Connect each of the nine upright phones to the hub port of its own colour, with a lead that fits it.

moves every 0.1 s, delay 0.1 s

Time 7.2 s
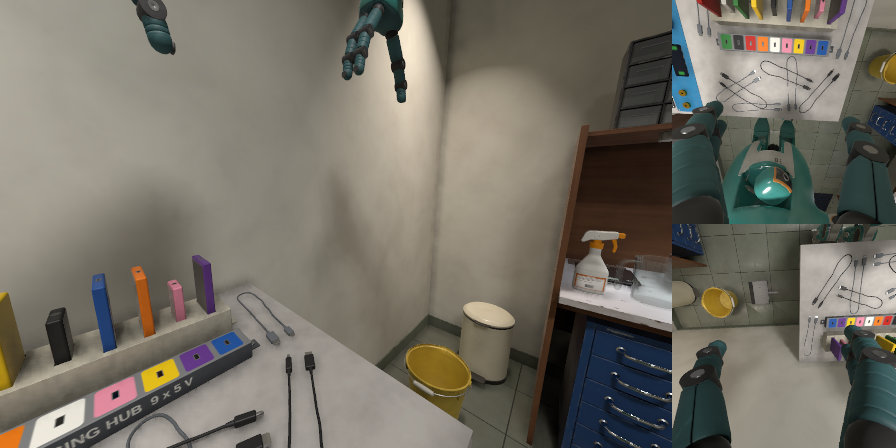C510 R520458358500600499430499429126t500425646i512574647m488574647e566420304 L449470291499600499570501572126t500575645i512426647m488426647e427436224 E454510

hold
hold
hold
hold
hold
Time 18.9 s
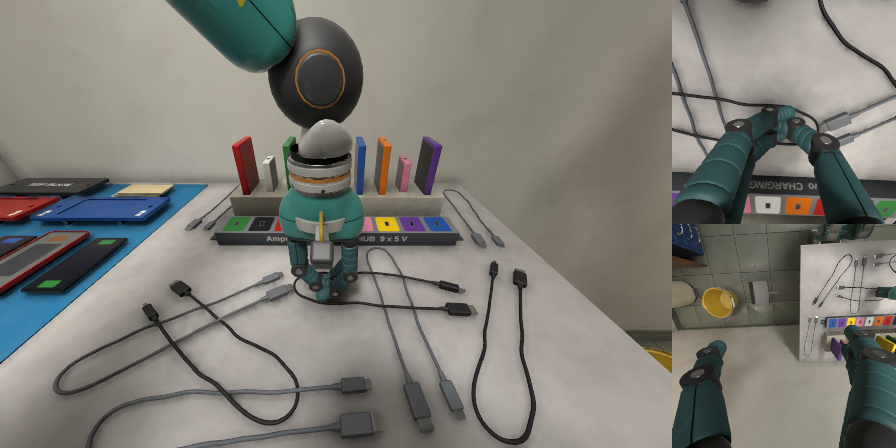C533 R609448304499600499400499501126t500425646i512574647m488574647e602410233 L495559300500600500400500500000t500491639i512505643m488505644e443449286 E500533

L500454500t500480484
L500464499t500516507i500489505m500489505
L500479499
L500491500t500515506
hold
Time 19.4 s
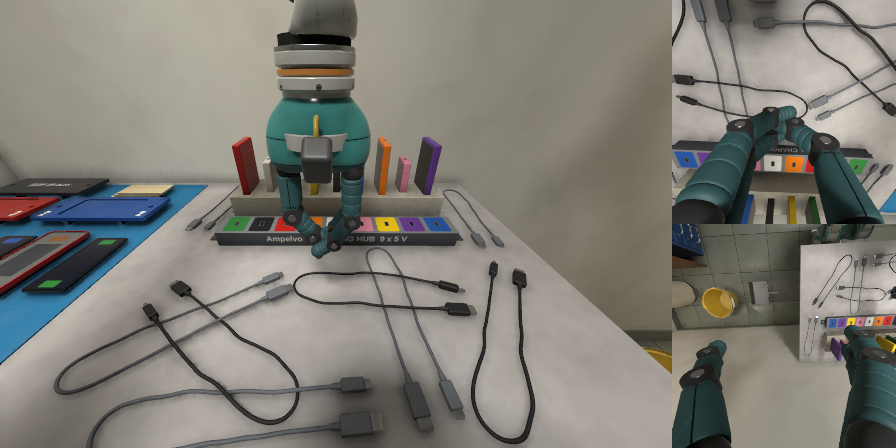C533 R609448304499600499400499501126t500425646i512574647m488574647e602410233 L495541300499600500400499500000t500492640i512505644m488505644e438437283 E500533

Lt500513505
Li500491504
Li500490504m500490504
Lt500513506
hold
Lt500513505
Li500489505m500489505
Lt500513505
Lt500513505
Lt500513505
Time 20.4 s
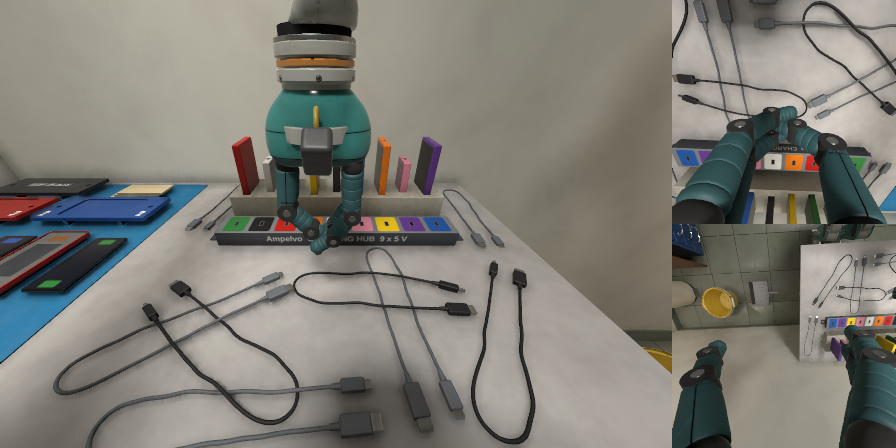C533 R609448304499600499400499501126t500425646i512574647m488574647e602410233 L495540300499600500400499500000t500495638i512506643m488506643e438437282 E500533

Li500487506m500488506
Lt500513505i500487506m500487506
Lt500513505
Lt500513505
Lt500513505
Lt500513505
Lt500513505
hold
Lt500513504
hold
Lt500513504
Lm500486506
Lt500512504i500486506
hold
Lt500511504
Lt500511504m500486507
Lt500513504i500484507m500484507
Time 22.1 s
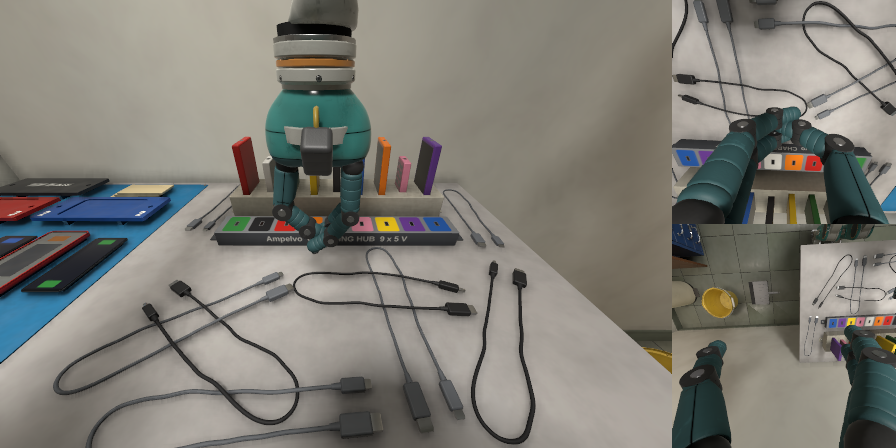C533 R609448304499600499400499501126t500425646i512574647m488574647e602410233 L495540300499600500400499500000t500498636i512509642m488509642e438437282 E500533

Lt500510503i500486506m500486506
hold
Lt500533510i500484507m500484507
Lt500573506i500486507m500485507
hold
Lt500554499
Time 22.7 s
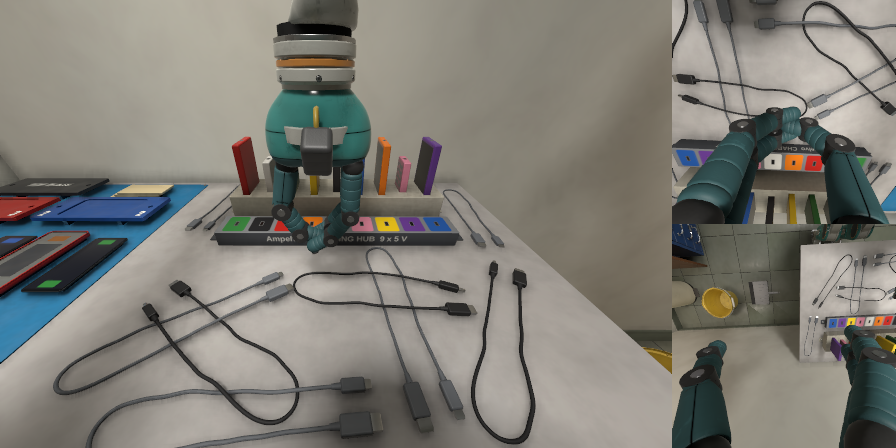C533 R609448304499600499400499501126t500425646i512574647m488574647e602410233 L495540300499600500400499500000t500516643i512506643m488507643e438437282 E500533

Lt500498499i500508495m500508495
Lt500468500i500521486m500521486
Lt500458498i500524483m500525483
Lt500507498i500488505m500489505
Lt500513499i500480511
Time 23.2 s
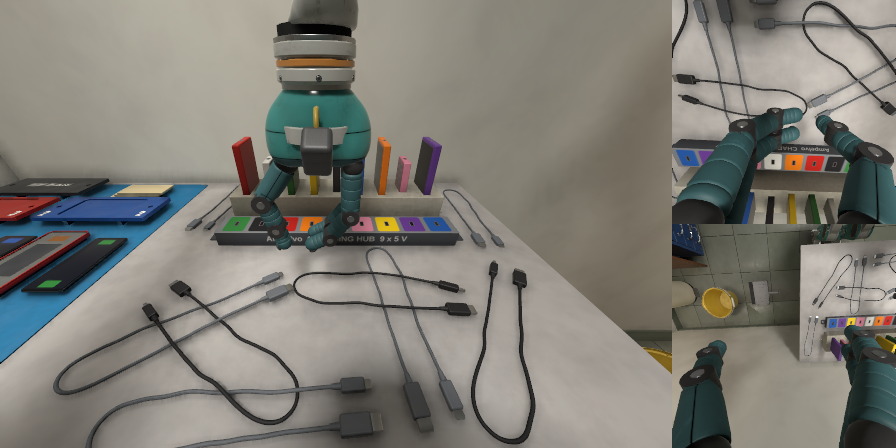C533 R609448304499600499400499501126t500425646i512574647m488574647e602410233 L495540300499600500400499500006t500538645i512515636m488514636e438437282 E500533

Lt500506500
Lt500495500i500492503m500492503
Li500498501m500498501
Lt500495500
Lt500495500
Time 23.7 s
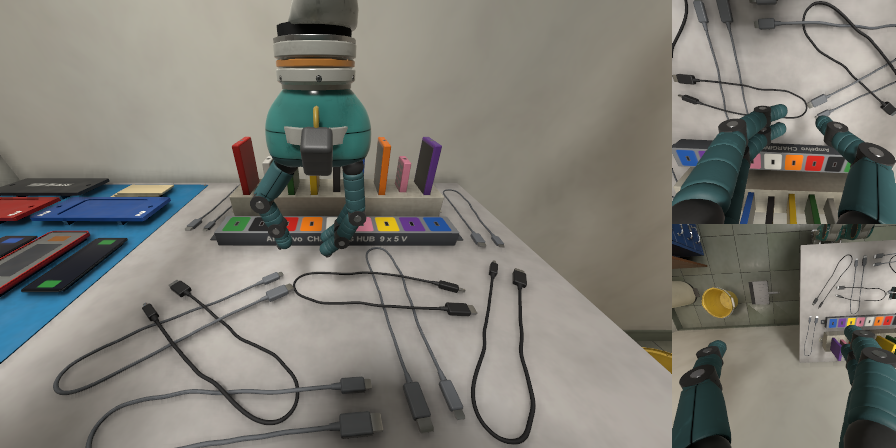C533 R609448304499600499400499501126t500425646i512574647m488574647e602410233 L495540300499600500400499500031t500544645i512495647m488496647e438437282 E500533

Lt500495501
Lt500495501m500501499
Lt500495501
Lt500495500
Lt500495500
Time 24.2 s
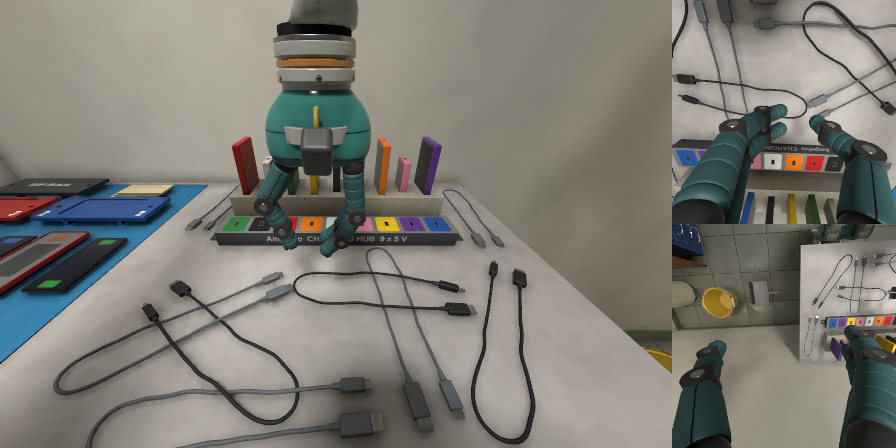C533 R609448304499600499400499501126t500425646i512574647m488574647e602410233 L495540300499600500400499500024t500536645i512495647m488496646e438437282 E500533

Lt500495500
Lt500495500
Lt500495500
Lt500495500
Lt500495500
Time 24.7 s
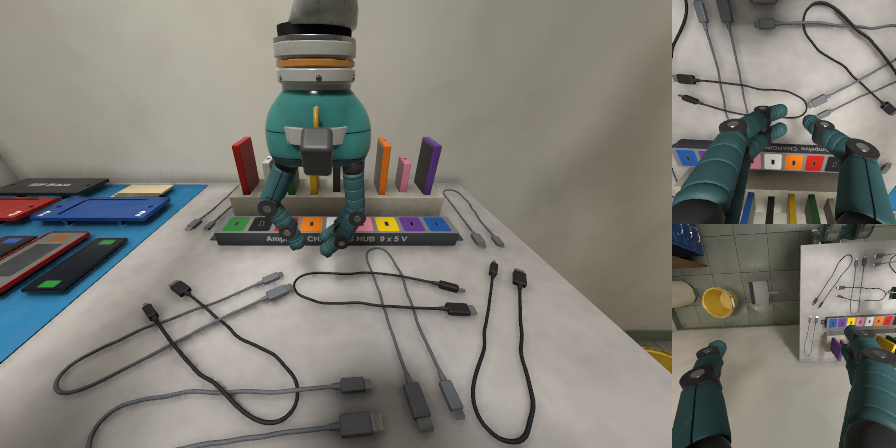C533 R609448304499600499400499501126t500425646i512574647m488574647e602410233 L495540300499600500400499500016t500529646i512495647m488497646e438437282 E500533

Lt500495500
Lt500495500
Lt500495500
Lt500495500
Lt500495500
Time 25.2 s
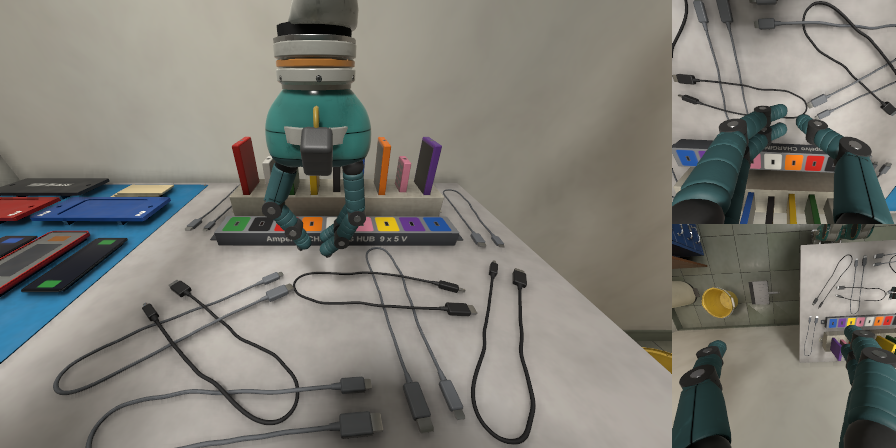C533 R609448304499600499400499501126t500425646i512574647m488574647e602410233 L495540300499600500400499500008t500521646i512495647m488497646e438437282 E500533

Lt500495500
Lt500495500
Lt500495500
Lt500495500
Lt500495500
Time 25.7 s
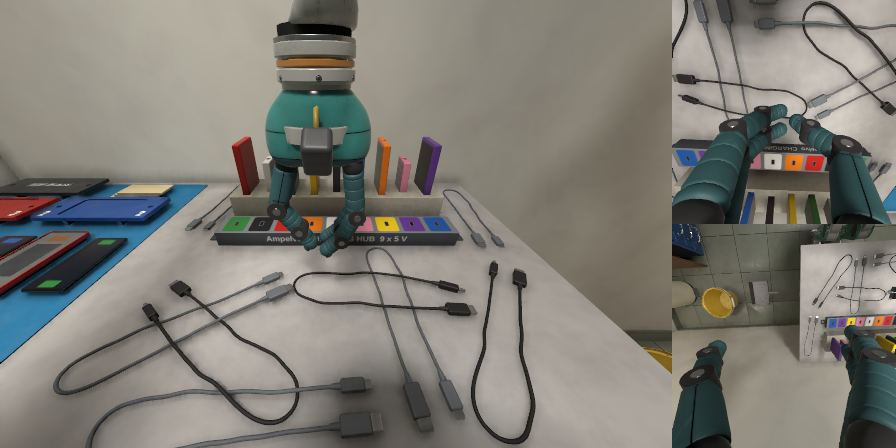C533 R609448304499600499400499501126t500425646i512574647m488574647e602410233 L495540300499600500400499500001t500514646i512495647m488497646e438437282 E500533

Lt500495500
Lt500495500
Lt500490495i500508496m500507497
Lt500478486i500519489m500518490
Lt500469477i500526483m500526484
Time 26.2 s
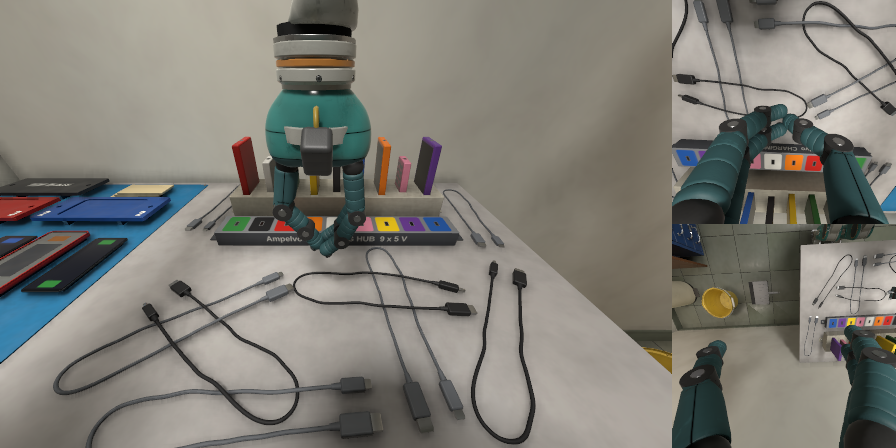C533 R609448304499600499400499501126t500425646i512574647m488574647e602410233 L495540300499600500400499500000t500506645i512496647m488497646e438437282 E500533

Rt500503499i500496500m500496500 Lt500473481i500522486m500522486
Rt500508502i500485503m500485503 Lt500481488i500516491m500516491
Rt500531508i500471506m500471506 Lt500490494i500508496m500508496
Rt500533506i500471504m500471504 Lt500496497i500503499m500503499
Ri500471501m500471501 Lt500502500i500499501m500499501
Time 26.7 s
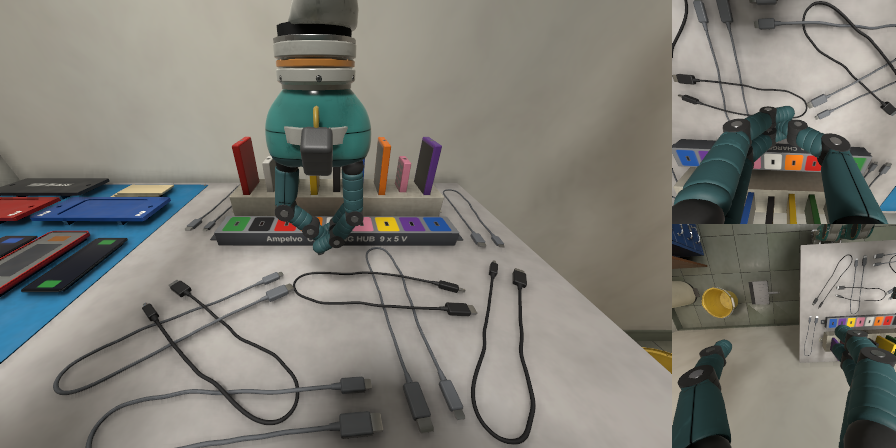C533 R609448304499600499400499501106t500436649i512559650m488559650e602410233 L495540300499600500400499500000t500499641i512503643m488503643e438437282 E500533

Rt500514500i500478499m500478499 Lt500507502i500494502m500494502
Rt500511498i500483497m500483497 Li500495502m500494502
Rt500512497i500487496m500487496 Lt500506502i500495502
Rt500513495i500491496m500491496 Lt500506502i500495502m500495502
Rt500511495 Lt500507502
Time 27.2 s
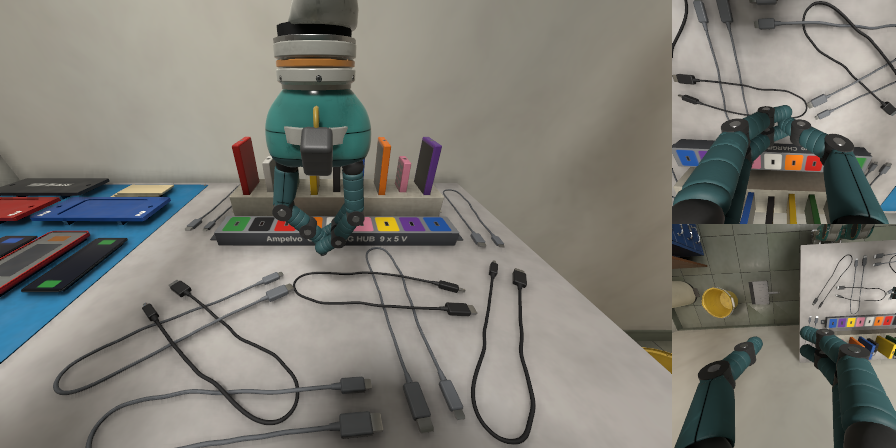C533 R609448304499600499400499501039t500468651i512524649m488524649e602410233 L495540300499600500400499500000t500502641i512500644m488500644e438437282 E500533

Lm500495502
Li500494502m500494502
Lt500507502
Li500494503
L501500498499500499500i500493503m500493503
L504499495498501497500t500507502e498500500
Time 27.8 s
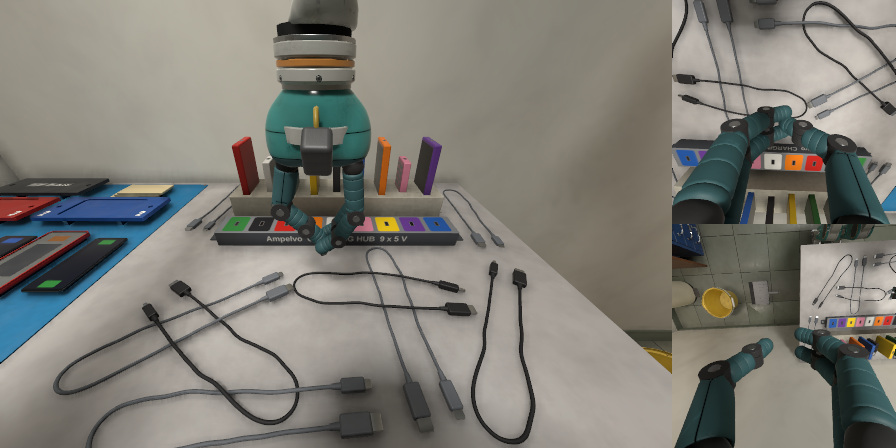C533 R609448304499600499400499501023t500479646i512520647m488520647e602410233 L495540300499600500400499500000t500503640i512500644m488501644e438437282 E500533

L508499492496502494500t500508502e496500500
L512498490495503490500e493501500
L516496487494503487500t500500501i500501500m500499500e489503500
L520492486493504485500t500507503i500498501m500498501e486504500
L523489486493504482500t500505503i500499501m500499501e484505500
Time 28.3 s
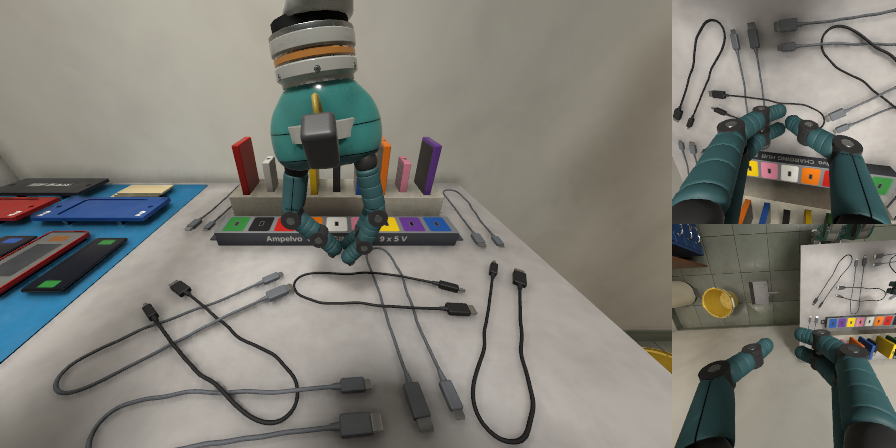C533 R609448304499600499400499501023t500479646i512520647m488520647e602410233 L502538295516598491401516503000t500509642i512495647m488495647e435437282 E500533

L526485487493503478500t500503502e482506500
L528479490495502476500t500500501i500501500m500501500e479506499
L527474494497500474500t500498500e477507498
L526468500500498472500t500498500e475507497
L523464508502496472500t500497500e473509496
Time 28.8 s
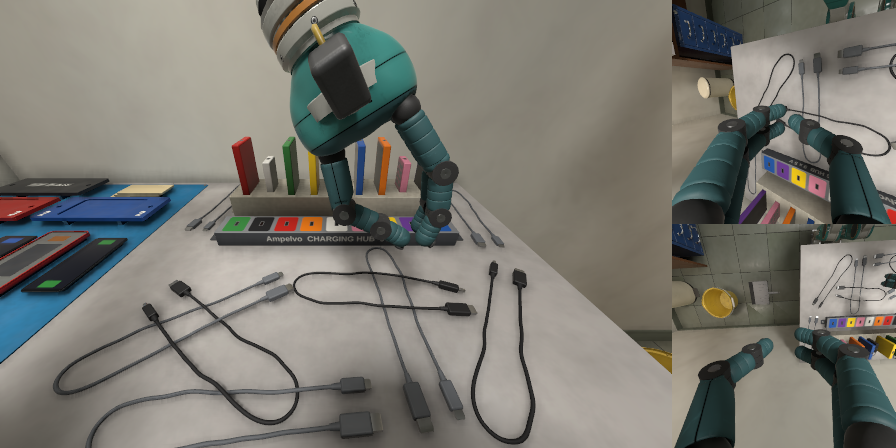C533 R609448304499600499400499501023t500479646i512520647m488520647e602410233 L517527289554582482417556504002t500513645i512494647m488494647e425440282 E500533

L519462516505493472500m500501499e473510495
L512460525508489474500t500497500i500501499e472510493
L503461532510485477500t500497500m500501499e470510492
L492464539512482481500t500497501m500501500e470510491
L481470543513479486500t500497501
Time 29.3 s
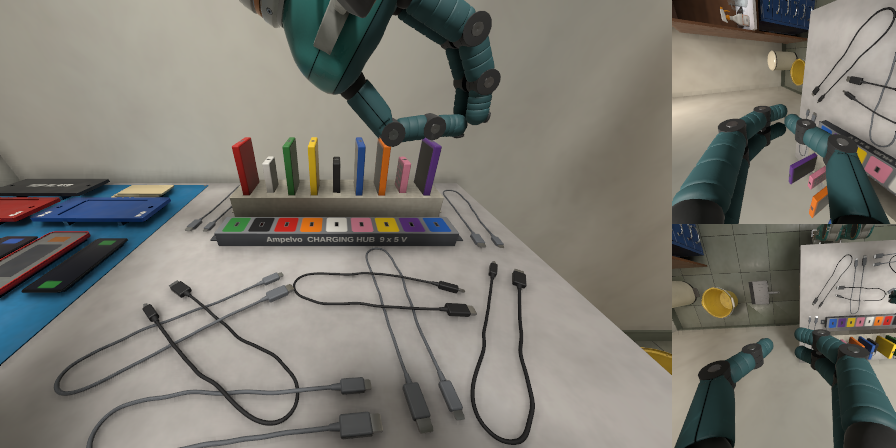C533 R609448304499600499400499501023t500479646i512520647m488520647e602410233 L525506302587549505451587501000t500509645i512495647m488495646e411444279 E500533

L470476546513476492500t500495498i500505498m500504498e470510487
L461483544513476498500t500481489i500516492m500516492e471508485
L456488539514479505500t500471479i500525485m500525485e475504485
L454489534515482510500t500473481i500522487m500522487e478501485
L452493528514483515500t500480488i500516491m500516491e480499485
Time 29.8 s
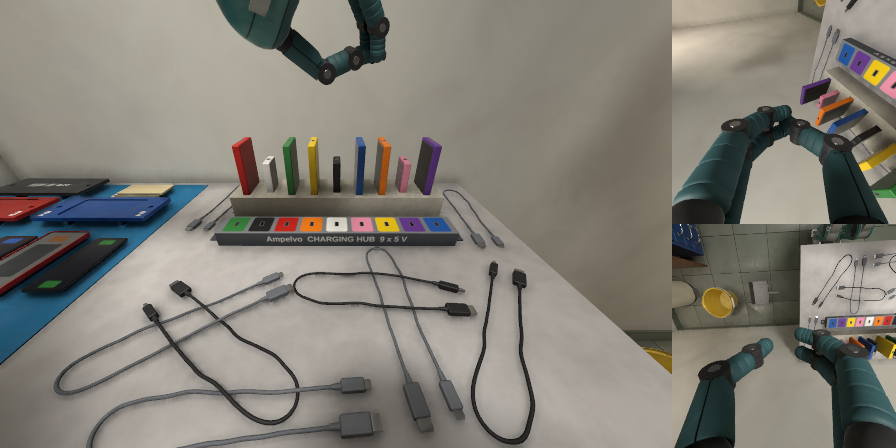C533 R609448304499600499400499501023t500479646i512520647m488520647e602410233 L506495326578538550454588505000t500501642i512501644m488501644e396447272 E500533

L449496522512485518500t500489493i500509495m500509495e481498484
L448500516509487521500t500495497i500504498m500504498e482498484
L447504510506489522500t500501499i500499500m500499500e483498484
L449507503503491523500t500505502i500496502m500496502e484498484
L451508497500493523500t500505501e486498484
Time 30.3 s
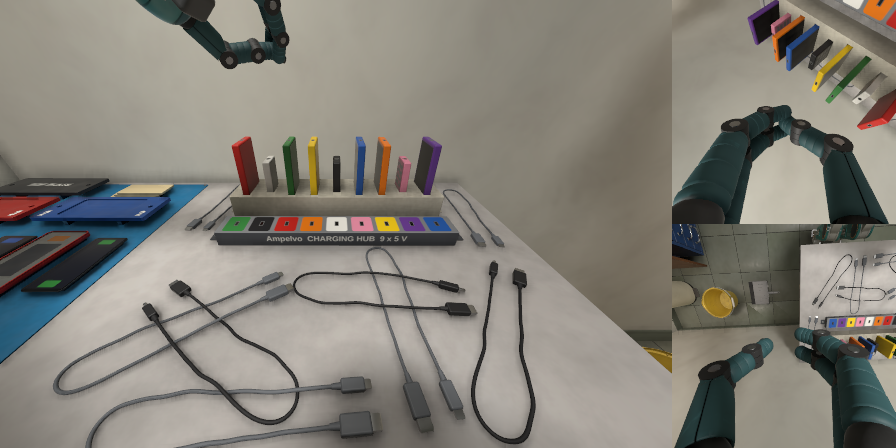C533 R609448304499600499400499501023t500479646i512520647m488520647e602410233 L478495336547550573424565505000t500503642i512499645m488500645e386446263 E500533

L454508492497495523500i500497501m500497501e487497484
L456510489495497523500i500497501m500497501e489498486
L460511486494499521500e490499487
L465509484493500519500e491498487
L469508482492501517500t500503501m500497501e492498488
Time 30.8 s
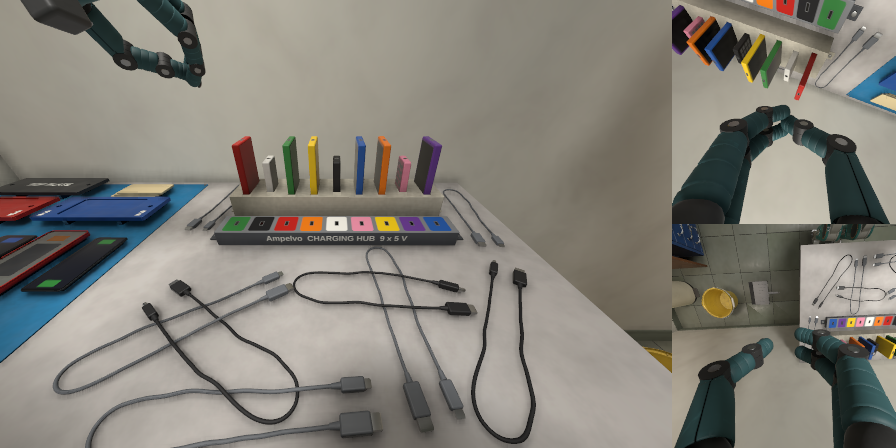C533 R609448304499600499400499501023t500479646i512520647m488520647e602410233 L453500330519568571405530497000t500505642i512498645m488498645e378445255 E500533

L473507482492502515500e495498490
L477508484492502513500e494501492
L482503486493502511500t500490495i500508496m500508496
L485505487494502508500t500477487i500518490m500519490
L489503490496502506500t500471480i500524485m500524485
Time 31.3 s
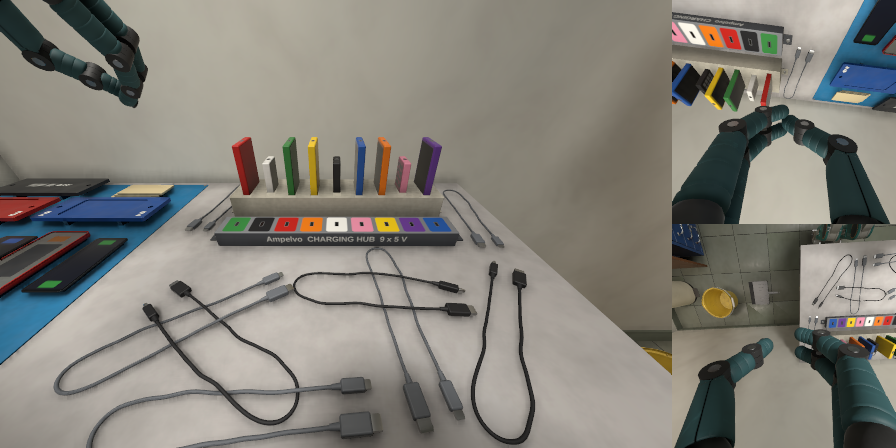C533 R609448304499600499400499501023t500479646i512520647m488520647e602410233 L440504321503580560400505499000t500505642i512498645m488498645e375445249 E500533

L493502494497501504500t500479487i500518490m500518490
L497500497498501502500t500489493i500511494m500511494
L499500499t500495496i500505497m500505497
Lt500500499i500501500m500501500
Lt500506502i500496502m500496502
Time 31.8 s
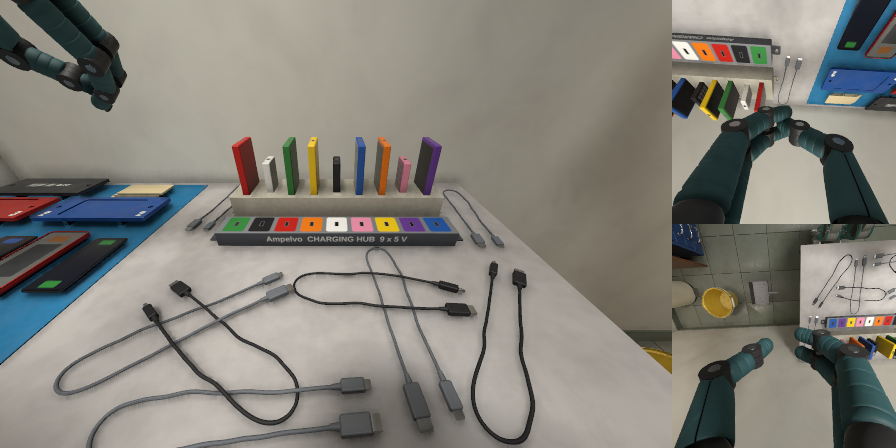C533 R609448304499600499400499501023t500479646i512520647m488520647e602410233 L437505319501582557400500501000t500501640i512500644m488500644e374444247 E500533

Lt500507503i500495502m500495502
Re505504501 Lt500507503
Re509508502
Re510509504 Lt500505502i500497501
Re510510504 Lt500498500i500502500m500502500
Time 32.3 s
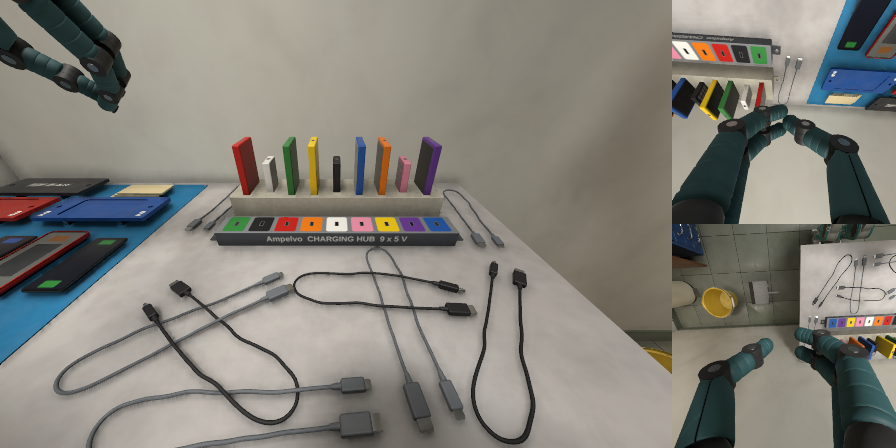C533 R609448304499600499400499501023t500479646i512520647m488520647e604412233 L437505319501582557400500501000t500508643i512496646m488496646e374444247 E500533

Re510510503 Lt500483491i500514493m500513493
Re509511505 Lt500472482i500523486m500523486
Re508510504 Lt500473481i500523485m500523485
Re507509503 Lt500482488i500516490m500517490
Re507509505 Lt500489493i500511495m500511495
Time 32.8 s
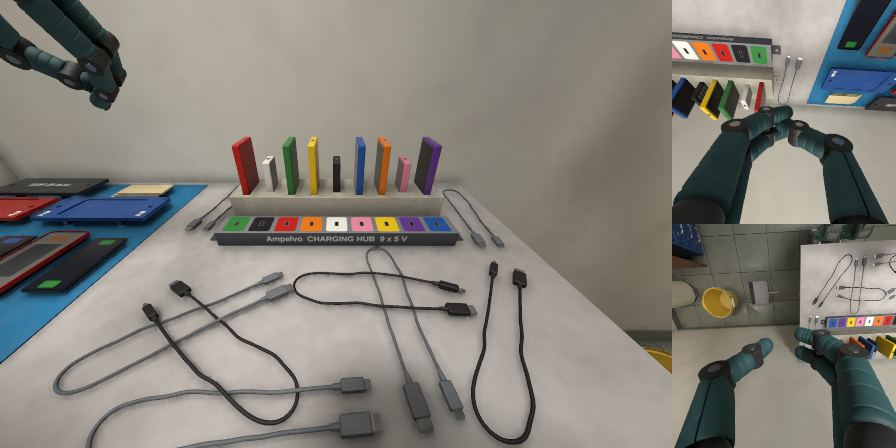C533 R609448304499600499400499501023t500479646i512520647m488520647e609417235 L437505319501582557400500501000t500499639i512501643m488501643e374444247 E500533

Re507509505 Lt500495497i500506498m500506498
Re506510505 Lt500501500i500501500m500501500
Lt500506502i500497502m500497502
Re503504502 Lt500508503i500494503m500494503
Li500495502m500495502
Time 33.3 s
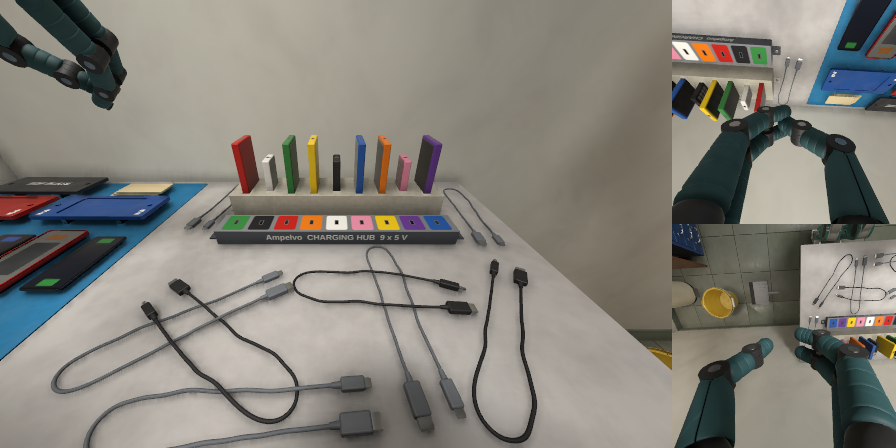C533 R609447304499600499400499501023t500479646i512520647m488520647e612421237 L437504319501582557400500501000t500503640i512499645m488499645e374444247 E500533

hold
hold
Lt500492497i500507497m500507497
Lt500478488i500518490m500518490
R499500501500499501500 Lt500470479i500526483m500526483
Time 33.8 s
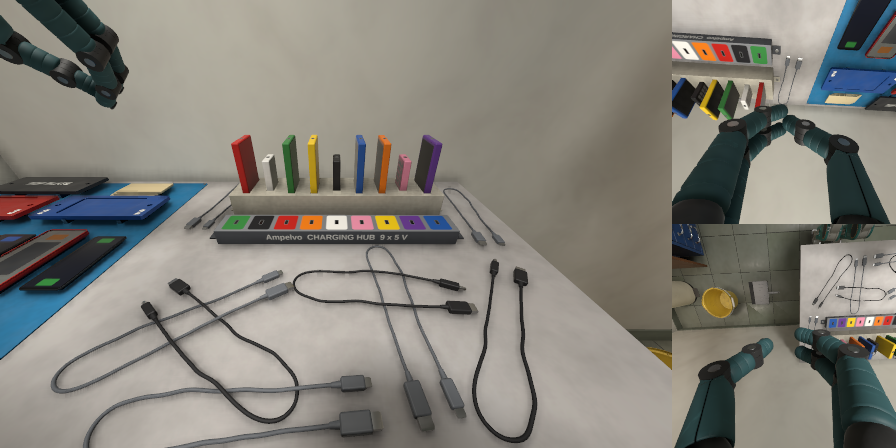C533 R609447304499600499400499501023t500479646i512520647m488520647e612422238 L437504319501582557400500501000t500505642i512498646m488498646e373444247 E500533

R498500501501499501500 Lt500476484i500521487m500521487
R496499502503498502500 Lt500486490i500514492m500514492
R494499502504497504500 Lt500492495i500508496m500508496
R492499503505496506500e503497493 Lt500497498i500504499m500504499
R490498504506496507500e504496491 Lt500503501i500499501m500499501
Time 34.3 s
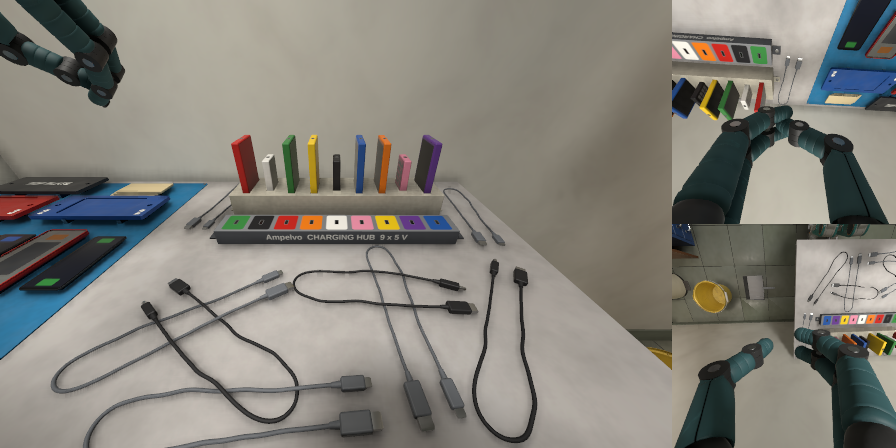C533 R607447305495600503400495497023t500479646i512520647m488520647e613422237 L437504319501582557400500501000t500500639i512501644m488501644e373444248 E500533

R488497504507495508500e505496489 Lt500508503i500494503m500494503
R486500505507494510500e506499491 Lt500508502
R483495505509494512500e507498487 Lt500507503
R481494504510495513500e507498486 Lt500505502e500502501
R480493504511495515500e509501485 Lt500493497i500506497m500506497
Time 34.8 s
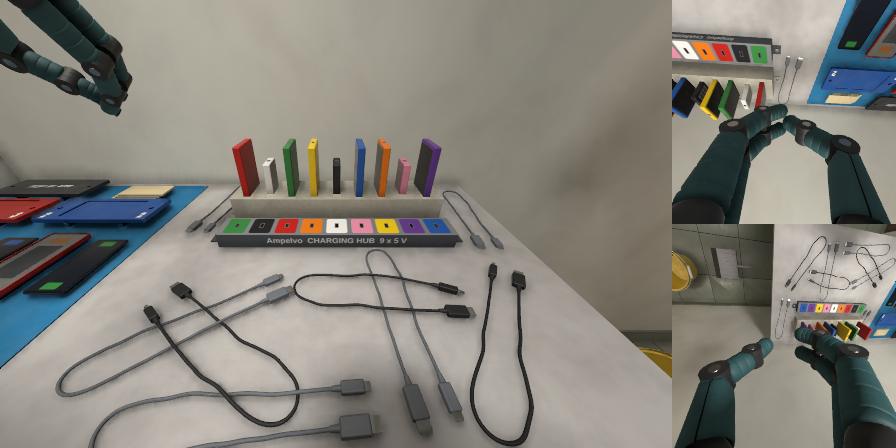C533 R599447308476596516403479486023t500479646i512520647m488520647e615422231 L437506319501582557400500501000t500508642i512495647m488495647e374445247 E500533

R478492505512495517500e510503484 Lt500479488i500518490m500518490
R477486504513495519500e509500482 Lt500470479i500526483m500526483
R477486504513497521500e510502483 Lt500477485i500520487m500520487
R478483505513499524500e512506484 Lt500486491i500513492m500513492
R480480506513500526500e513509484 Lt500492495i500508496m500508496
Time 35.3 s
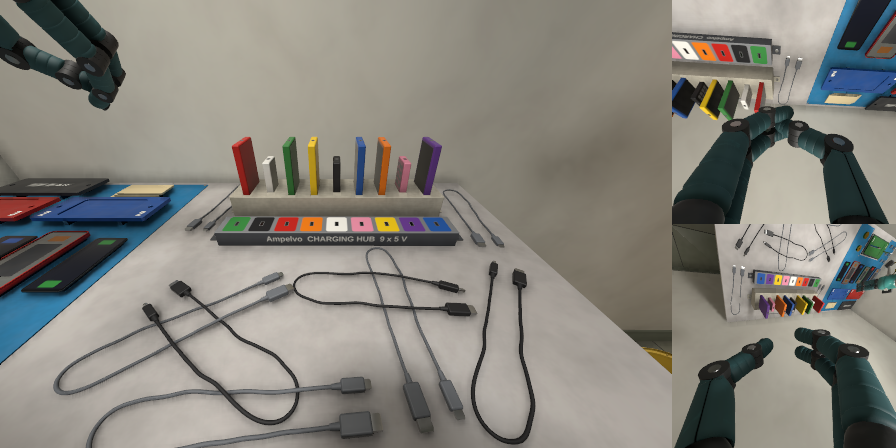C533 R586440311445576534417453471023t500479646i512520647m488520647e620422223 L437505319501582557400500501000t500499638i512502643m488502643e374444247 E500533

R482478507512502527500e512510485 Lt500498498i500503499m500503499
R486475508512504529500e512511485 Lt500503501i500499501m500499501
R492475510510507530500e513514486 Lt500509504i500494503m500494503
R499474511509509532500e514517487 Li500494503m500494503
R505479514506511533500e513518489
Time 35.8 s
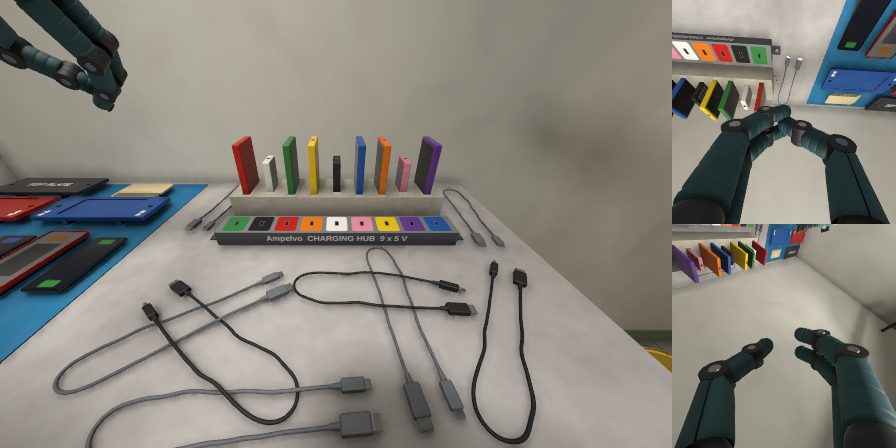C533 R577426316420530552447424462023t500479646i512520647m488520647e627427215 L437505319501582557400500501000t500503640i512499645m488499646e374444247 E500533

R511486519502514533500e513521493
R516492522498516533500e511522495 Lt500493497i500506497m500506497
R519504524493516533500e511522498 Lt500479488i500518490m500518490
R520518526488517532500e511523501 Lt500470479i500526483m500526483
R517531528483517530500e511526505 Lt500477484i500520487m500520487
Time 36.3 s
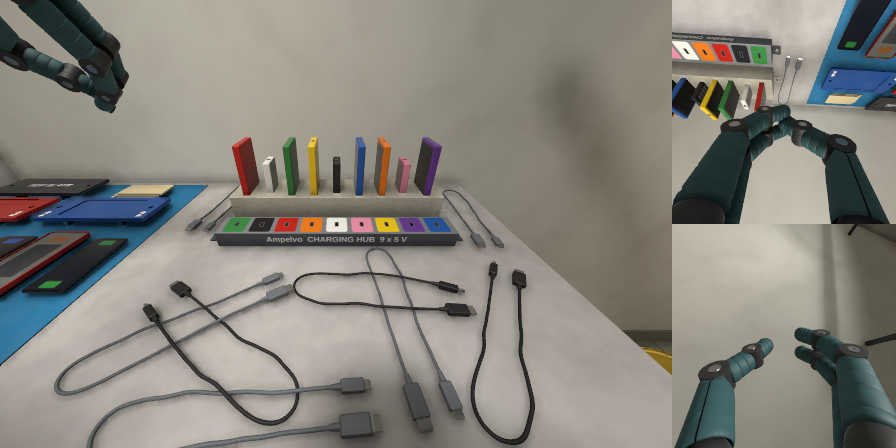C533 R585422328433486573491404474023t500479646i512520647m488520647e633437211 L437505319501582557400500501000t500501639i512500645m488500645e374444247 E500533

R508538526479515527500e510527510 Lt500486491i500513492m500513492
R496540523478511524500e508530516 Lt500492495i500508496m500508496
R484535518478508521500e506530520 Lt500498498i500503499m500503499
R476538515477505518500e503533524 Lt500503501i500499501m500499501
R469536513476502515500e499531530 Lt500509504i500494503m500494503
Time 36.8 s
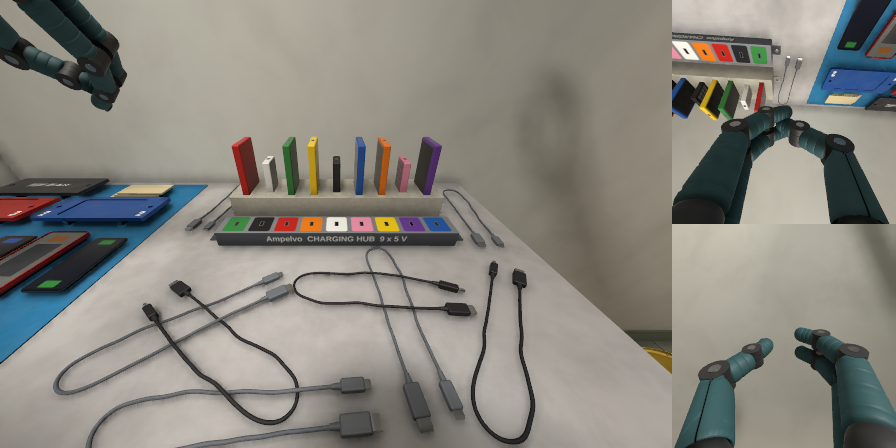C533 R584442340457494590534406509023t500479646i512520647m488520647e637452217 L437505319501582557400500501000t500501639i512500644m488500644e374444247 E500533

R465542513474500513500e495528534
R462546515472499511500e490526540
R459549516471498508500e485522544
R456548514471496505500e480515546 Lt500493497i500506497m500506497
R451545508473495501500e476509545 Lt500479488i500518490m500518490
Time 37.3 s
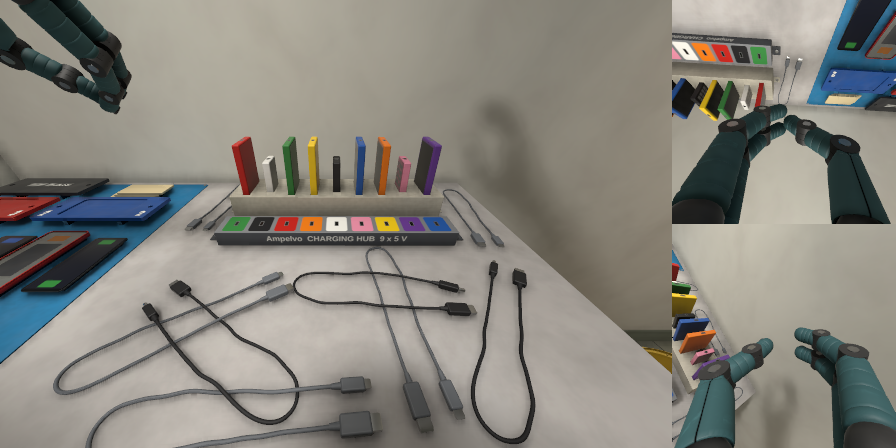C533 R563466348453529584550431552023t500479646i512520647m488519647e633467237 L437505319500582557400500500000t500508642i512495647m488495647e374444247 E500533

R446543501474493498500e473504544 Lt500470479i500526483m500526483
R444538493475491495500e470498543 Lt500477484i500520487m500520487
R445534487476490492500e467494540 Lt500486490i500513492m500513492
R448529481478490490500e465490537 Lt500492495i500508496m500508496
R452523477480490488500e464486533 Lt500497498i500503499m500503499
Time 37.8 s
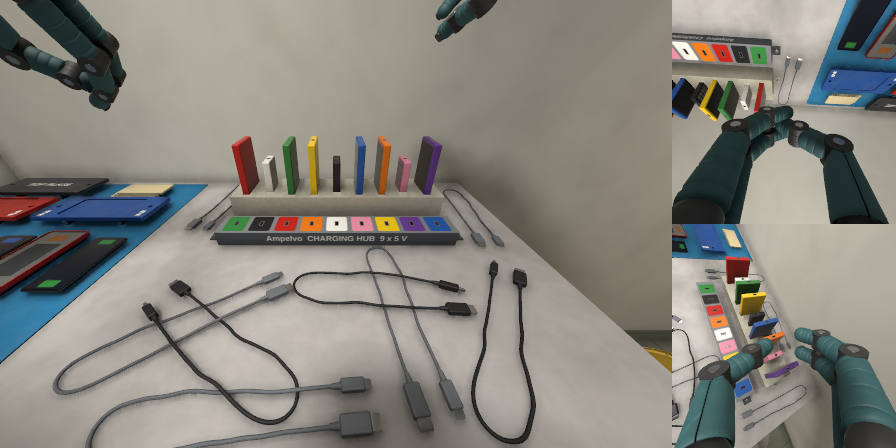C533 R533488344447566554535460584023t500479646i512520647m488519647e619469260 L437505319500582557400500500000t500499639i512501643m488501643e374444247 E500533

R458522474482490486500e464486530 Lt500503501i500499501m500499501
R464516473485490485500e465483526 Lt500509503i500494503m500494503
R470513472486491484500e465482522 Lt500508503
R476510473488492484500e466481518 Lt500507503
R481507475490492484500e468481514
